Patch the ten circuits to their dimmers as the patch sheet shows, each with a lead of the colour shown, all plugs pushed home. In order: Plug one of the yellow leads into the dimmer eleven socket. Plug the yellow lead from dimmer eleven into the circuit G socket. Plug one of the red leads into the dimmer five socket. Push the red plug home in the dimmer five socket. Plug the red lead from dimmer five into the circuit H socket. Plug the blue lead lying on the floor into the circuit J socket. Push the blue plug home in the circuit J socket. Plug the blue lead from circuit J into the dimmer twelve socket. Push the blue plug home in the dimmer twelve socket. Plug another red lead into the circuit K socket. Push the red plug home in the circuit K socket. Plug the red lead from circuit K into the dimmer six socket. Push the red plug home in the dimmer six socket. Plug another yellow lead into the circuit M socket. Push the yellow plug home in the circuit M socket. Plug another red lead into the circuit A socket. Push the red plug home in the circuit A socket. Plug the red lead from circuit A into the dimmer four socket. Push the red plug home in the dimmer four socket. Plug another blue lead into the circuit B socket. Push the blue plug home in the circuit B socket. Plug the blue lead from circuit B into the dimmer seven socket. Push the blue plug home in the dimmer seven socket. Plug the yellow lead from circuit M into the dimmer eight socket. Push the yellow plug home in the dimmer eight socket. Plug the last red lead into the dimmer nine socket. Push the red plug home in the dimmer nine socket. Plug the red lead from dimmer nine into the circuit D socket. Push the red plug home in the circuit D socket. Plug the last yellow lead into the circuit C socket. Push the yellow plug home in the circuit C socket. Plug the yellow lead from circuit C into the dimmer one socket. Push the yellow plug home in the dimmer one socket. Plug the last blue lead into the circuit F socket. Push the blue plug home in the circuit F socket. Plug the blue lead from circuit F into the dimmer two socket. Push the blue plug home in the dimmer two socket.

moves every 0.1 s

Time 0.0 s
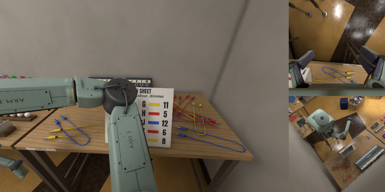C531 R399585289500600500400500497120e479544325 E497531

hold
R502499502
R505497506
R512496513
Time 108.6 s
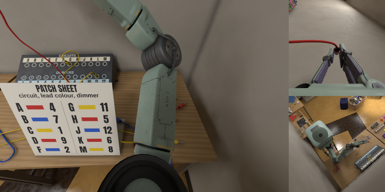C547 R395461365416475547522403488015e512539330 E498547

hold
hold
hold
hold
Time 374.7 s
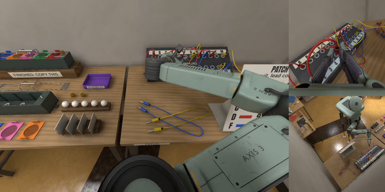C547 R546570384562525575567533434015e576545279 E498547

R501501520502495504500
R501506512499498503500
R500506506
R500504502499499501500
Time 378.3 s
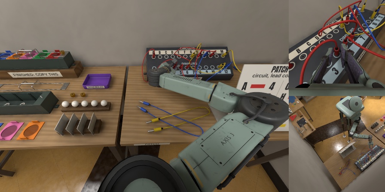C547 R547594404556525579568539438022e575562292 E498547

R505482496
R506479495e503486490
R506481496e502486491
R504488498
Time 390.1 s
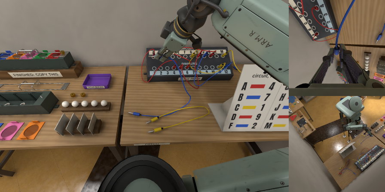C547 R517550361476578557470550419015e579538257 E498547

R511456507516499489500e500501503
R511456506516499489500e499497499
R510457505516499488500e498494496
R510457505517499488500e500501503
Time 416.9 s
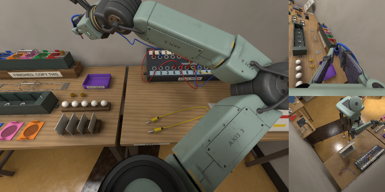C547 R440529365424529558543455579015e566541296 E498547

hold
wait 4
B500497500
B499493500
B499489500
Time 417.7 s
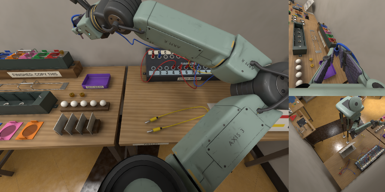C547 R440529365424529558543455579015e565541296 E498547

B499486500
B499483501
B498480501
B498477500
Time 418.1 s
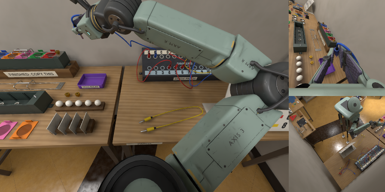C547 R440529365424529558543455579015e565541296 E498547

B497474500
B497471501
B497468501
B497466500
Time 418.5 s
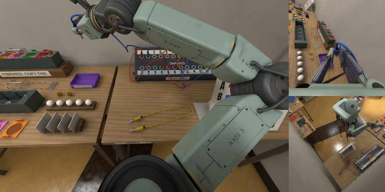C547 R440529365424529558543455579015e564541296 E498547

B497464500
B497461501
B497460501
B496459501
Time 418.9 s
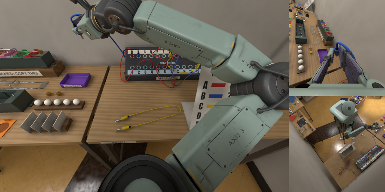C547 R440529365424529558543455579015e564541296 E498547

B496457501
B496457501
B496456500
B496456500
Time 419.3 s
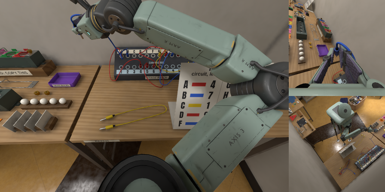C547 R440529365424529558543455579015e566541295 E498547

B496456501
B496456501
B497456501
B497457501
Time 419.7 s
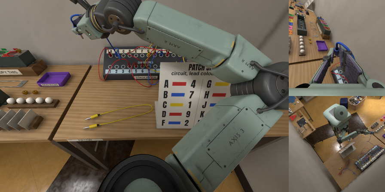C547 R440529365424529558543455578015e563541296 E498547

B496459501
B496460501
B496461501
B497464500
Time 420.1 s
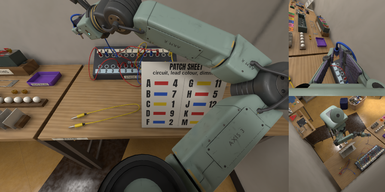C547 R440529365424529558543455578015e565541295 E498547

B497466500
B497467501
B498471501
B498473500
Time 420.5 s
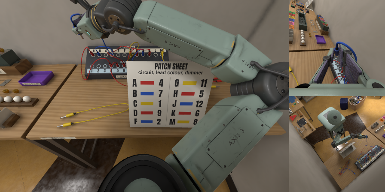C547 R440529365424529558543455579015e566541296 E498547

B498476500
R500500500 B498479501
B498482501
B499486500
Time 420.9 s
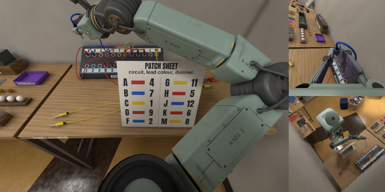C547 R440529365424529558543455579015e565541296 E498547

B499489500
B499492500
hold
B500498500
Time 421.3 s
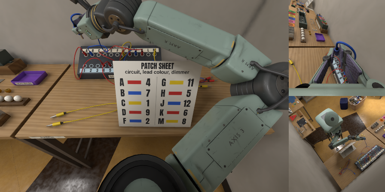C547 R440529365424529558543455579015e566541296 E498547

B502495500
B505489500
B508483500
B510478500
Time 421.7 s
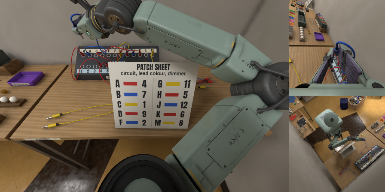C547 R440529365424529558543455578015e566541295 E498547

B512473500
B514469500
B515466500
B516462501
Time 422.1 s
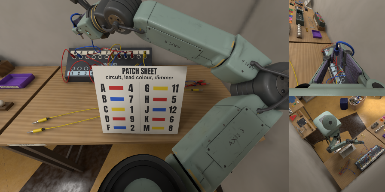C547 R440529365424529558543455579015e564541295 E498547

B517460501
B518460500
B518460500
B518460500
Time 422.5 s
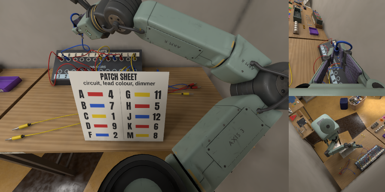C547 R440529365424529558543455579015e564541294 E498547

B518460500
B517463500
B515467501
B513470501
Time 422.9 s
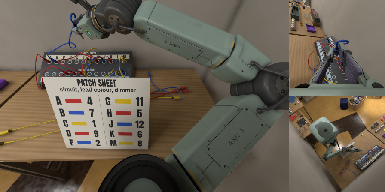C547 R440529365424529558543455579015e564541295 E498547

B511474500
B509479500
B507485500
B505490500
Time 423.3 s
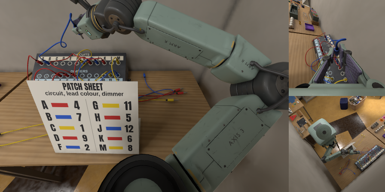C547 R440529365424529558543455579015e565541295 E498547

hold
hold
hold
hold
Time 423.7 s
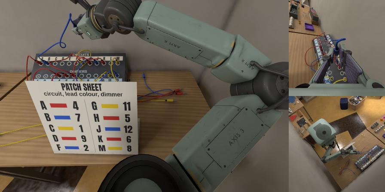C547 R440529365424529558543455579015e566541296 E498547

hold
hold
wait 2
R496502499500499499500
R491505498
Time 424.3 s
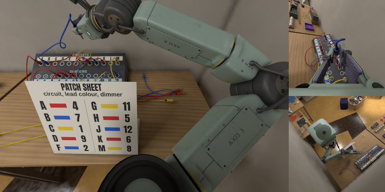C547 R440529365423529557542455579015e565541296 E498547

R483511497498498500500e492502512
R476516496497496502500e489515524
R468522496493495507500e485522530
R462528497490495511500
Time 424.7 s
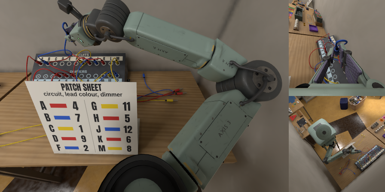C547 R432535363421530553539459582015e561546305 E498547

R460533500488494513500
R463535503488495512500
R468537506497500503500
R473537508507505492500
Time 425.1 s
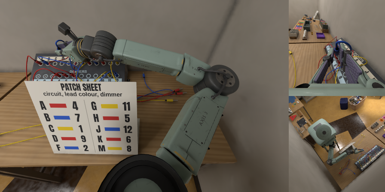C547 R415550364413523543539479590015e552556317 E498547

R480532509512509485500
R487528510513511484500
R492525511509509488500
R495523511504506493500
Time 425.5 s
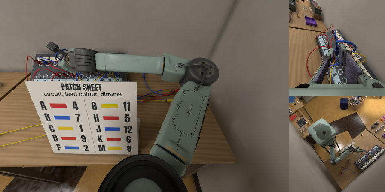C547 R406565369426532559543456579015e541554324 E498547

R497518509500503496500
R499512506498502498500
R500507503
R500503501
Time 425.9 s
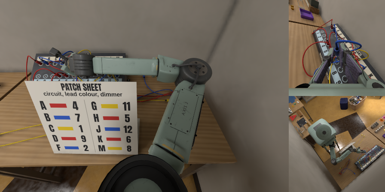C547 R406570372429536561544455578015e539556326 E498547

hold
hold
R501502500
R502505500
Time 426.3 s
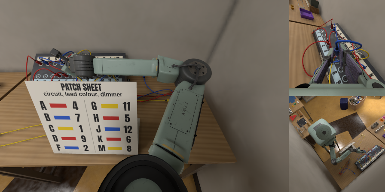C547 R406572372429536561544455578015e539556326 E498547

R502510501500499501500e504505499
R502514504e504509500
R501516507
R500517509501500501500
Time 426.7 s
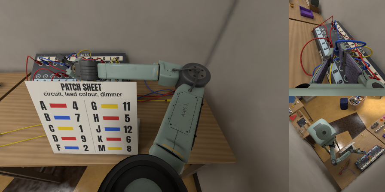C547 R406578374428535560544455578015e540560326 E498547

R499516509
R500512507
R500508504
R500504503
